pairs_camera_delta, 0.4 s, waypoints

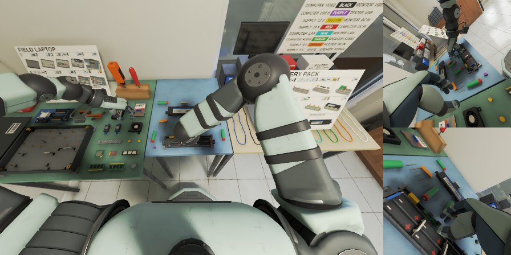R -23 37 643, 0 52 85, -3 -85 52, 14, tips 13 26 105, 20 53 106, 5 53 105, -8 34 55. L -277 -44 545, 0 52 85, -94 29 -17, 24, tips 13 -21 104, 20 -57 105, 5 -58 105, -9 -34 55. Base. Head 0 58. Camera 608, 0 -53 -85

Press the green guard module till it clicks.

R: position x=+0 y=+0 z=+1 rotation rx=+0.1 ry=+0.0 rz=+0.2 grip=-14 thumb thumb_x=+0 thumb_y=+9 thumb_z=-1 index index_x=+0 index_y=-12 index_z=-1 middle middle_x=+0 middle_y=-8 middle_z=+0 ring ring_x=+0 ring_y=+0 ring_z=+0 | L: position x=+0 y=+0 z=+0 rotation rx=+0.0 ry=-0.4 rz=-0.4 grip=-1 thumb thumb_x=+0 thumb_y=+0 thumb_z=+0 index index_x=+0 index_y=+1 index_z=+0 middle middle_x=+0 middle_y=+0 middle_z=+0 ring ring_x=+0 ring_y=+0 ring_z=-1 | base forward=+0 left=+0 turn_left=+0.0
